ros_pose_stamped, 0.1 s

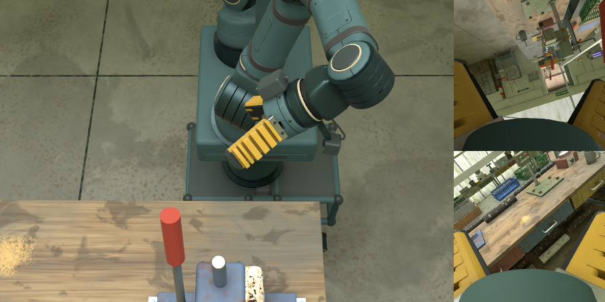R 484 -299 1239, 49 87 -7, 81 -48 -33, 87. L 68 481 1465, 79 11 -60, 20 88 42, 87. Camera 67 937 2232, 2 -49 -87, -100 -1 -2
right_pose: {position: {x: 0.4843, y: -0.2986, z: 1.2390}, orientation: {x: -0.685, y: -0.257, z: -0.523, w: 0.438}}
right_gripper: {position: 0.0870}
left_pose: {position: {x: 0.0682, y: 0.4812, z: 1.4655}, orientation: {x: 0.188, y: 0.874, z: 0.153, w: 0.421}}
left_gripper: {position: 0.0870}

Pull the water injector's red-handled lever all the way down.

right_pose: {position: {x: 0.4842, y: -0.2985, z: 1.2391}, orientation: {x: -0.685, y: -0.257, z: -0.523, w: 0.438}}
left_pose: {position: {x: 0.0777, y: 0.4859, z: 1.4725}, orientation: {x: 0.248, y: 0.882, z: 0.162, w: 0.367}}
